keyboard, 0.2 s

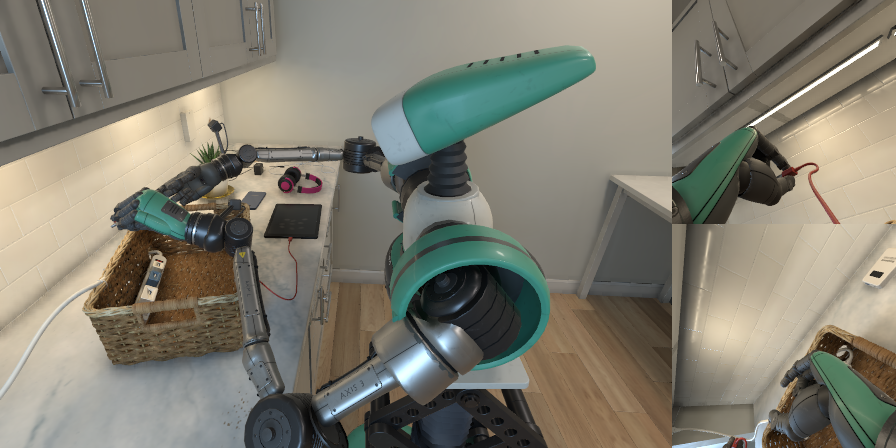R -392 337 801, -32 -3 -95, -84 48 27, 21, tips 15 22 124, 15 72 126, 6 44 75, -10 41 66, -21 39 60. L -394 319 612, -92 37 8, 38 92 12, 0, tips 14 -37 124, 16 -53 126, 7 -45 63, -10 -43 56, -22 -42 51. Base. Camera 1494, 0 47 88, 100 -1 0

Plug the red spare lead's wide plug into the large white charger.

R> a3 r10 s47 i1 q6 j1 x1
